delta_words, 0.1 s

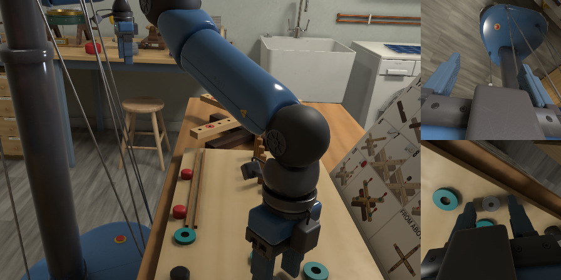R 109 392 384, 0 100 0, -79 0 -61, 52. L -284 262 1225, 0 100 0, 39 0 -92, 94. Base. Camera 438, 1 42 91, 100 -3 0

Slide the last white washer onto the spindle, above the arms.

R down 7 tipaway 0 L away 1 B500500500
